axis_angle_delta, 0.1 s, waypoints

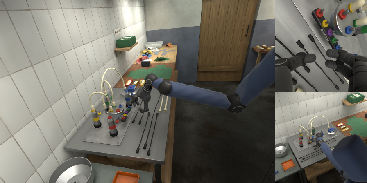R 820 -608 99, 38 -29 -88, 41 -80 44, 23, tips 0 -24 158, 15 22 160, -15 22 160. Base. Camera 883 288 701, -8 -88 -47, -98 15 -12

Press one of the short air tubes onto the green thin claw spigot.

position: -5.2 -0.2 -3.3; rotation: 0.03 0.68 0.73 27.8; gripper: 2.3; thumb: 0.0 0.0 0.0; index: 0.0 0.0 0.0; middle: 0.0 0.0 0.0
base: -0.1 0.0 0.0
